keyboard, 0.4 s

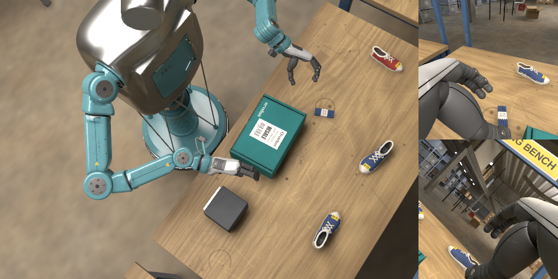R -38 1405 341, 62 76 -18, 73 -65 -22, 60, tips 15 9 125, 21 84 126, 4 84 126. L 165 1406 675, 9 77 -64, -99 0 -15, 60, tips 15 -10 124, 22 -84 125, 4 -84 125. Base. Camera 2398, -11 94 31, 99 12 0

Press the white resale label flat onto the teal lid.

esc
